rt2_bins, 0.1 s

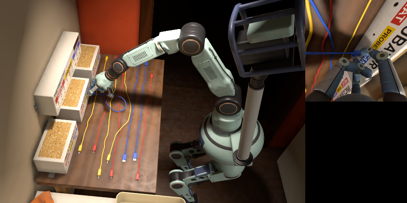R 613 -66 42, 57 -1 -82, 82 -2 57, 31, tips 0 28 103, 18 10 147, -18 10 147. Base. Camera 345 938 1129, -2 -67 -74, -100 -5 7

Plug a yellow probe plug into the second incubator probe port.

0 124 138 134 128 128 128 200 128 128 128 128 128 128 128 128 128 128 128 128
